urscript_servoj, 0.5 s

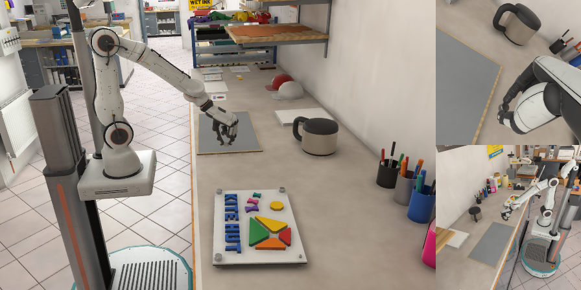R joints -20 -5 136 -55 25 64, 522 129 76, 1 2 -100, 99 -14 0, 6, tips 21 46 176, 22 85 178, 9 63 93, -14 59 83, -31 58 75. Torso joints 530. Base. Camera 380 -1346 764, 6 90 -43, 100 -9 -4
servoj([-0.3574, -0.0797, 2.3660, -0.9528, 0.4400, 1.1145])
rq_move(243)
set_thumb([0.021, 0.046, 0.176])
set_index([0.022, 0.085, 0.178])
set_middle([0.009, 0.063, 0.093])
set_ring([-0.014, 0.059, 0.083])
set_little([-0.031, 0.058, 0.075])
set_torso([0.530])
set_base([0.000, 0.000, 0.0000])

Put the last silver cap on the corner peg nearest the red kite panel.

servoj([0.0402, -0.0658, 2.3498, -0.4742, 0.2603, 0.4565])
rq_move(255)
set_thumb([0.023, 0.053, 0.175])
set_index([0.023, 0.080, 0.176])
set_ring([-0.014, 0.060, 0.083])
set_little([-0.030, 0.058, 0.075])
